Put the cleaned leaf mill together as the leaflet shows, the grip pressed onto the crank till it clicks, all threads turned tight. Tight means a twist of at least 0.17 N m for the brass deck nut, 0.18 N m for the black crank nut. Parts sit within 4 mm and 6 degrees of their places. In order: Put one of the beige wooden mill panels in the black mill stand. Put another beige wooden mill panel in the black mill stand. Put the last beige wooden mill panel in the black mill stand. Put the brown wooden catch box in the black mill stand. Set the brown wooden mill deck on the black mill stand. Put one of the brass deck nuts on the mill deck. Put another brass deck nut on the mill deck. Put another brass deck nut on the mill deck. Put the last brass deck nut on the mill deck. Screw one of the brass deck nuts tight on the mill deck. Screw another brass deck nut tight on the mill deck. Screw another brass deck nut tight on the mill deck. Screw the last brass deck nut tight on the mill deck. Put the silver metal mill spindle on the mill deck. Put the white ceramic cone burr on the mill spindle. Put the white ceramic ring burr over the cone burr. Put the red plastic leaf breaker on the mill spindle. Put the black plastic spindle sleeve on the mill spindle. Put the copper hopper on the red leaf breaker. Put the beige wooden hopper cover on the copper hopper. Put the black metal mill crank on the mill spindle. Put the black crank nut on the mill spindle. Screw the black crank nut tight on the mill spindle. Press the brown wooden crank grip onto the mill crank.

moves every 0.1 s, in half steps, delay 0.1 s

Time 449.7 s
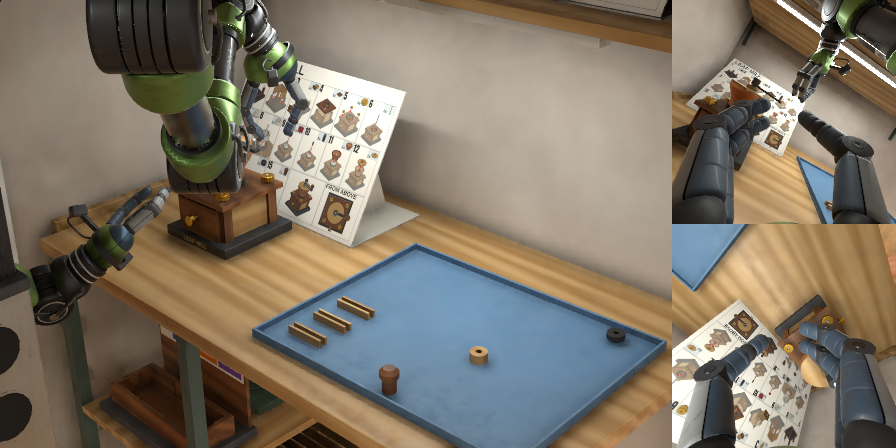C526 R474662671499600500402499482034t500474646i512525647m488525647e453644588 L420677643556464574559455433030t500524645i512477646m488477646e330650568

R650550407502508500500
R650550409502508500500
R650550411502508502500
R648550412502510500500
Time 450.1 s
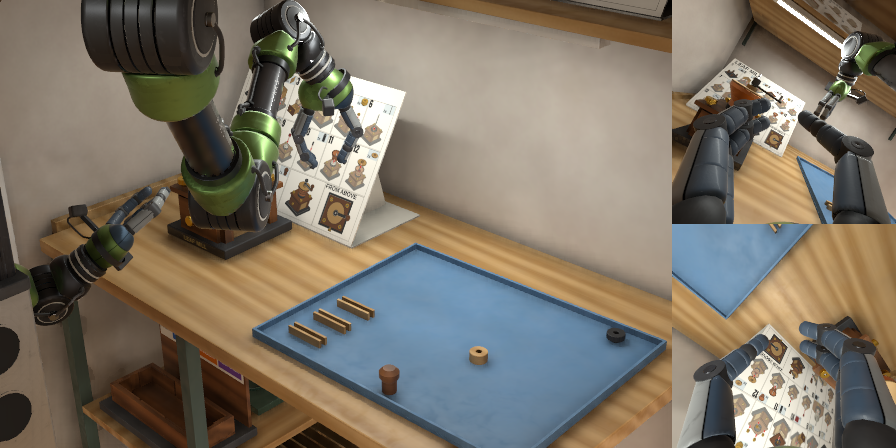C526 R497670657498600502401499486034t500474646i512525647m488525647e462651577 L420677643556464574560455433030t500524645i512477646m488477646e330650568

R648550412502510500500
R648548412502508500500
R650548411502508500500
R650548411500508500500
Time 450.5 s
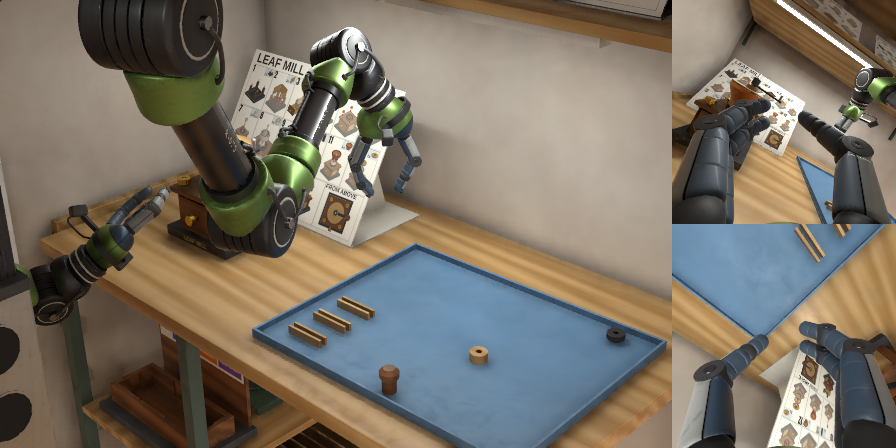C526 R520677644498600503400498491034t500474646i512525647m488525647e470654568 L420677643556464574560455433030t500524645i512477646m488477646e330650568

R650548411500508500500
R650548411500510500500
R648546412500508500500
R648544410500508500500
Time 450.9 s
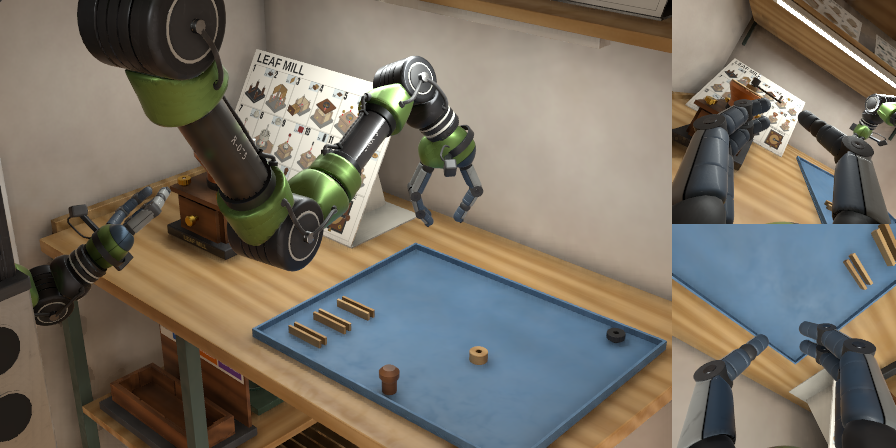C526 R544685631497600503400497495034t500474646i512525647m488525647e478654563 L420677643556464574560455433030t500524645i512477646m488477646e330650568

R648544410500508500500
R648544408500510500500
R646544406498510500500
R644542404498510500500
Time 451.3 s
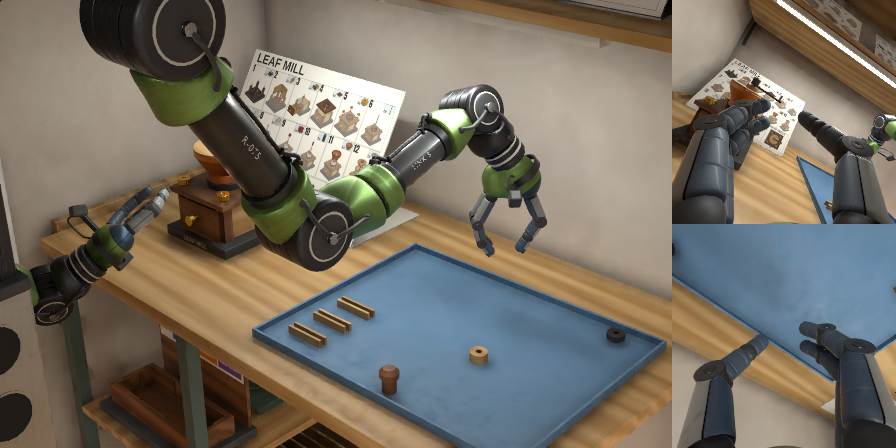C526 R567693617496600502400496500034t500474646i512525647m488525647e489650560 L420677643556464574560455433030t500524645i512477646m488477646e329650568

R641542402498508500500
R639542402498508500500
R628542406498508500500
R610542413498506500500
